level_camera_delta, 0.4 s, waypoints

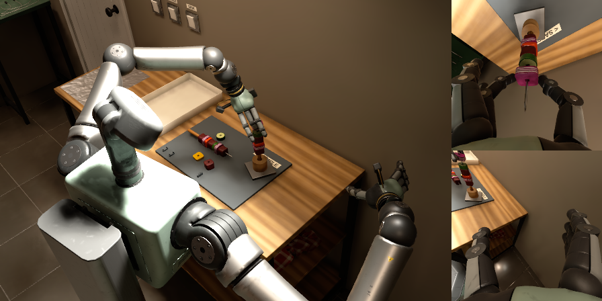R 331 931 881, 8 42 91, 94 -33 6, 126, tips 0 -75 145, 23 74 147, 0 74 147, -23 74 147. L 15 1003 1269, 39 92 -2, -4 3 100, 35, tips 0 28 145, 23 -78 145, 0 -25 146, -23 -78 145. Base. Camera 1249, -6 66 75, 100 9 0

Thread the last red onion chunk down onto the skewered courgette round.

R500500500500500500500 L500521500500499500486t500494498i500501500m500508498r500500500 B500500500
